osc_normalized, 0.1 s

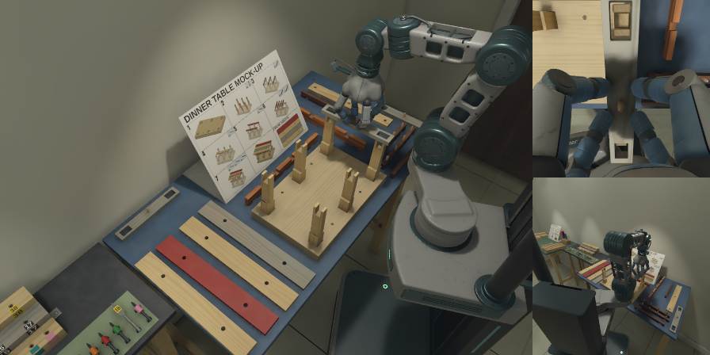R 319 -236 1042, 0 0 -100, -94 -34 0, 39, tips 0 -29 157, 28 0 157, 0 29 157, -28 0 157. Base. Camera 342 727 1881, 16 -63 -76, -97 -24 0

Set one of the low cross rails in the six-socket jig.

[0.000, 0.003, -0.013, 0.000, 0.000, 0.000, 0.70, 0.000, 0.000, 0.000, 0.000, 0.000, 0.000, 0.000, 0.000, 0.000, 0.000, 0.000, 0.000, 0.000, 0.000, 0.000]
